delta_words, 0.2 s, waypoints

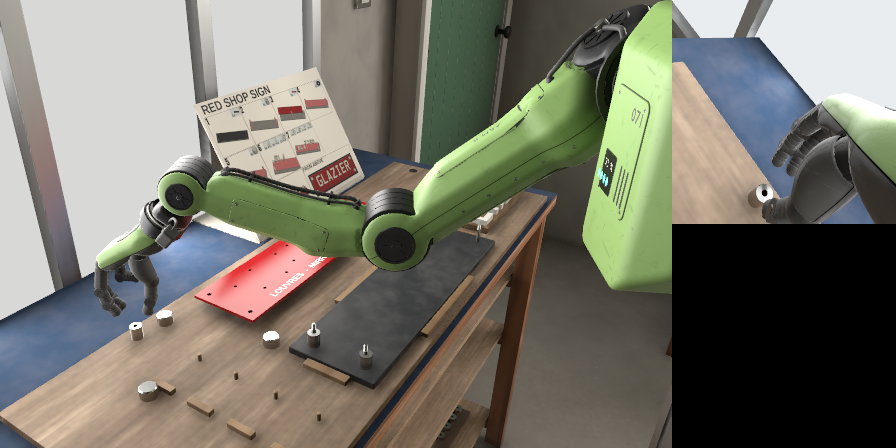R -301 509 727, 1 100 0, -99 1 12, 30, tips 15 24 125, 24 69 125, 6 69 125, -10 40 66. Base. Camera 579, 0 45 89, 100 -1 0

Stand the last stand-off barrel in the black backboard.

R down 1 away 1 tipaway 0 open 1t500500500i501500501m500499500r500500500 B500500500
